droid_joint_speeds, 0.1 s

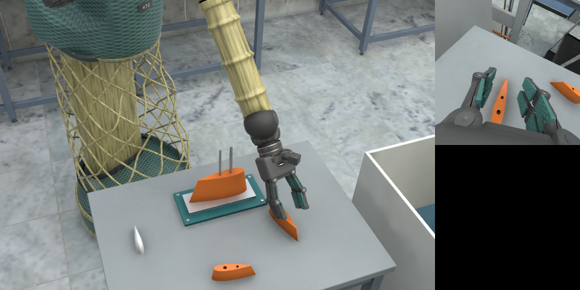R joints 121 -8 -6 87 64 7 139, 978 -232 88, 62 -20 -76, -31 -95 -1, 55. Torso joints 705. Camera 1422 -1007 1104, -49 55 -68, 74 67 0

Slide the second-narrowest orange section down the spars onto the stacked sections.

[0.01, 0.34, 0.42, 0.25, -0.14, 0.47, -0.19, 0.51, -0.002]
